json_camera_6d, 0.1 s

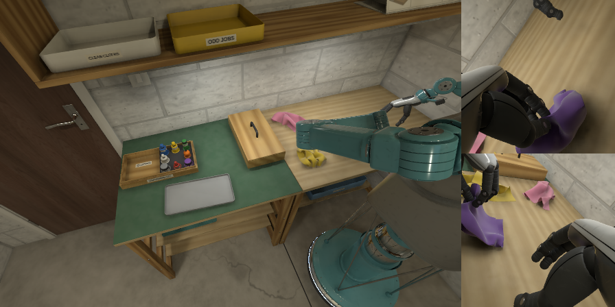R 770 -154 1004, -12 83 54, -83 -39 40, 49, tips 15 15 124, 21 79 125, 4 79 125. L 587 -63 971, 6 66 75, -24 74 -63, 0, tips 16 -44 122, 22 -57 124, 4 -56 123. Base. Camera 1609, -6 -66 -75
{"right": {"position": [0.770, -0.154, 1.004], "rotation": [-0.545, 0.399, -0.737, -0.829, -0.385, 0.405], "gripper": 0.049, "thumb": [0.015, 0.015, 0.124], "index": [0.021, 0.079, 0.125], "middle": [0.004, 0.079, 0.125]}, "left": {"position": [0.587, -0.063, 0.971], "rotation": [0.969, 0.142, -0.201, -0.239, 0.738, -0.631], "gripper": 0.000, "thumb": [0.016, -0.044, 0.122], "index": [0.022, -0.057, 0.124], "middle": [0.004, -0.056, 0.123]}, "base": [0.000, 0.000, 0.000]}

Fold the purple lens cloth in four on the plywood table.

{"right": {"position": [0.762, -0.154, 0.999], "rotation": [-0.523, 0.313, -0.793, -0.834, -0.379, 0.400], "gripper": 0.051, "thumb": [0.015, 0.014, 0.124], "index": [0.021, 0.080, 0.125], "middle": [0.004, 0.080, 0.125]}, "left": {"position": [0.584, -0.072, 0.954], "rotation": [0.926, 0.240, -0.291, -0.372, 0.706, -0.602], "gripper": 0.000, "thumb": [0.017, -0.059, 0.115], "index": [0.021, -0.045, 0.119], "middle": [0.004, -0.052, 0.122]}, "base": [0.000, 0.000, 0.000]}
